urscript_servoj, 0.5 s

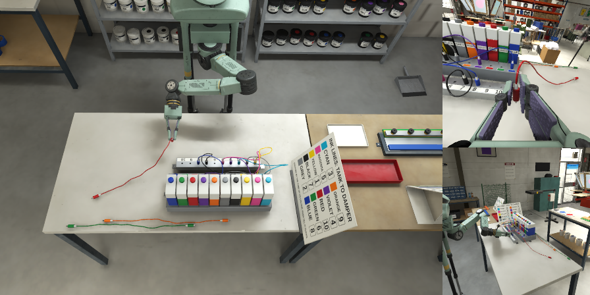R joints -36 110 88 138 -36 -94 67, 722 -190 138, 94 -2 -33, 2 -99 12, 12. Torso joints 610. Base. Camera 1550 -20 1434, -51 4 -86, 3 100 3
servoj([-0.6237, 1.9164, 1.5308, 2.4020, -0.6299, -1.6410, 1.1723])
rq_move(229)
set_torso([0.610])
set_base([0.000, 0.000, 0.0000])

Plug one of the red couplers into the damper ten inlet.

servoj([-0.6857, 1.8187, 1.8210, 2.2826, -0.1194, -1.5014, 1.2256])
rq_move(255)
